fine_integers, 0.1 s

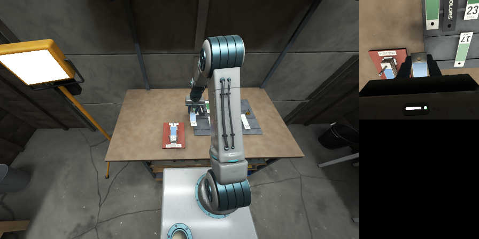R 551 46 124, -3 5 -100, 0 -100 -5, 35. Base. Camera -3 148 796, 59 -2 -81, -3 -100 0
55086,4565,12382,-30950,33,412,3514,0,0,0

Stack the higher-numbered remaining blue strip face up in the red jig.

52229,9342,12570,-30859,34,543,2924,-1,1,3
